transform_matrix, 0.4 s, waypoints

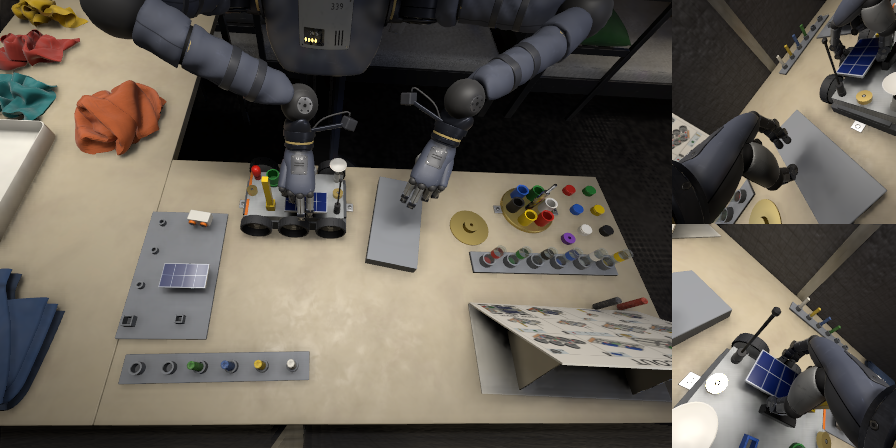R 491 -35 100, 1 -1 -100, 100 -1 1, 53, tips 15 11 124, 24 79 125, 7 79 126, -10 43 56, -22 42 51. L 479 210 133, 0 -1 -100, -91 42 0, 32, tips 15 -23 124, 24 -70 125, 6 -70 125, -10 -40 66, -21 -39 60. Base. Camera 883 -7 744, -46 6 -89, 1 100 6
right matrix: 0.008 1.000 0.006 0.491 1.000 -0.008 -0.007 -0.035 -0.007 0.006 -1.000 0.100; gripper: 0.053; thumb: 0.015 0.011 0.124; index: 0.024 0.079 0.125; middle: 0.007 0.079 0.126; ring: -0.010 0.043 0.056; little: -0.022 0.042 0.051
left matrix: -0.421 -0.907 0.001 0.479 -0.907 0.421 -0.006 0.210 0.005 -0.003 -1.000 0.133; gripper: 0.032; thumb: 0.015 -0.023 0.124; index: 0.024 -0.070 0.125; middle: 0.006 -0.070 0.125; ring: -0.010 -0.040 0.066; little: -0.021 -0.039 0.060
base: 0.000 0.000 0.000

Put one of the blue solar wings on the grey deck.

right matrix: 0.008 1.000 0.000 0.499 1.000 -0.008 -0.001 -0.036 -0.001 0.000 -1.000 0.120; gripper: 0.063; thumb: 0.015 0.007 0.125; index: 0.024 0.086 0.125; middle: 0.007 0.085 0.126; ring: -0.010 0.042 0.057; little: -0.022 0.041 0.053
left matrix: -0.427 -0.904 -0.003 0.479 -0.904 0.427 -0.002 0.209 0.003 0.002 -1.000 0.134; middle: 0.006 -0.069 0.125
